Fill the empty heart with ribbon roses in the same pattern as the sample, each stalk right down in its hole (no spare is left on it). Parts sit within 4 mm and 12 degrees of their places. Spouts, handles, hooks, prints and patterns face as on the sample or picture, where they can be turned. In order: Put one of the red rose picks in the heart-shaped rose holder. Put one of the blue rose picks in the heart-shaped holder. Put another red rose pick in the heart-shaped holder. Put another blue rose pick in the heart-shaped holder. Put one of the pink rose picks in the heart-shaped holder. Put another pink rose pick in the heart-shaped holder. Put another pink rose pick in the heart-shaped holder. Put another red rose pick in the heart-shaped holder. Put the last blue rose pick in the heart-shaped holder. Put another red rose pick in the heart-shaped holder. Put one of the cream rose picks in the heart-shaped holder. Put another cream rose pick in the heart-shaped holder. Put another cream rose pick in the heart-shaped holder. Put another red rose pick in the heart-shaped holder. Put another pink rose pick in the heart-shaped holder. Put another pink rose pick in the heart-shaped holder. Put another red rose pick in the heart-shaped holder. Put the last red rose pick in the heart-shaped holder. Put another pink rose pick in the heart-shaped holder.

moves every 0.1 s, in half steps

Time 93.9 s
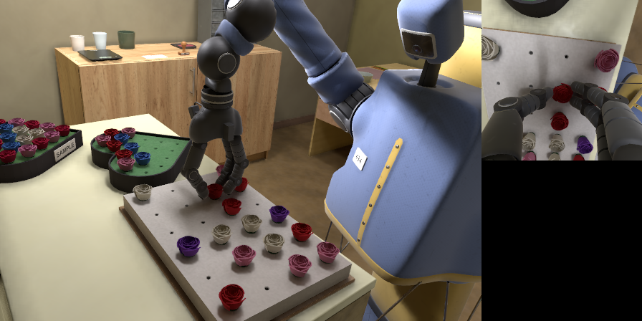C526 R495600426502600501579498561030t500473677i515526678m485525679e499483532

Rt500506498i500496499m500497499
R503496500t500507498
R503488500m500497499
R503476500i500495499m500496499
R503460497e519484505
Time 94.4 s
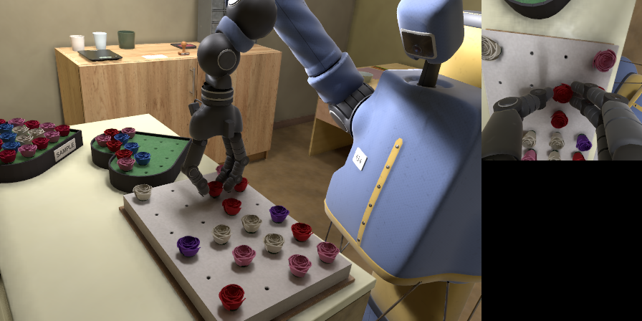C526 R495598426502600501580498561029t500474676i515525678m485525678e500482533

R501448498e525478508
R486442507e524478515
R468442517m500495499e522480521
R445452529t500506498e516488524
R427466538e510494526
